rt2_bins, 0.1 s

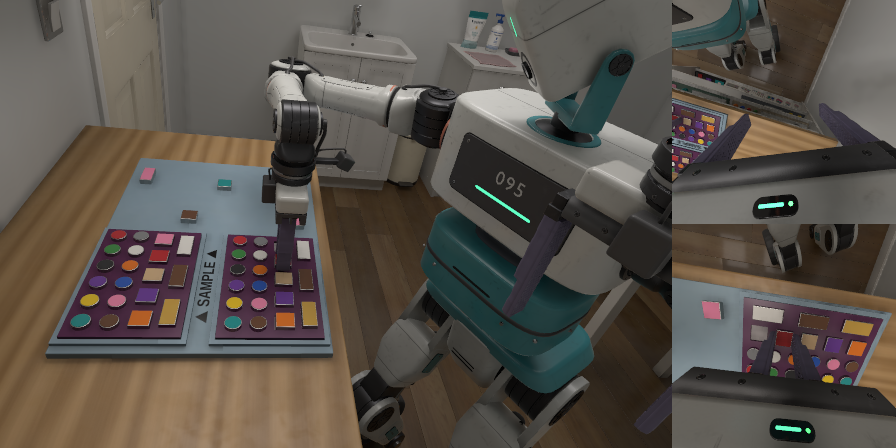R 361 -233 38, 0 0 -100, 45 89 0, 29. L 320 220 264, 0 0 -100, 0 100 0, 128. Base. Camera 690 287 562, -53 -62 -58, -82 55 15

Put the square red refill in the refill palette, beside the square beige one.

0 128 128 127 128 128 128 217 128 128 128 128 128 128 0 128 128 128
